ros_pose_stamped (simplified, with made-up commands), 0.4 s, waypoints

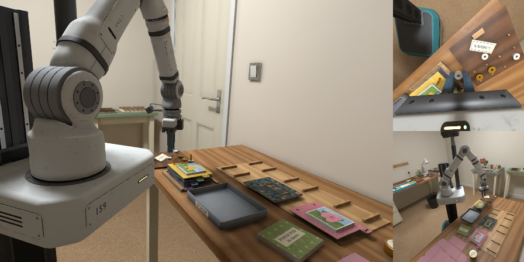R 91 456 84, 0 1 -100, -22 98 1, 19. Base. Camera 477 -403 363, -31 93 -22, 94 32 4
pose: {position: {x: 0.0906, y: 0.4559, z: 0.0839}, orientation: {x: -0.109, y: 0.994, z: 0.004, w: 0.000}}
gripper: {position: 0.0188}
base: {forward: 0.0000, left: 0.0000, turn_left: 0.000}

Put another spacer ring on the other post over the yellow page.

pose: {position: {x: 0.1165, y: 0.4233, z: 0.0984}, orientation: {x: 0.204, y: 0.979, z: 0.001, w: 0.000}}
gripper: {position: 0.0110}
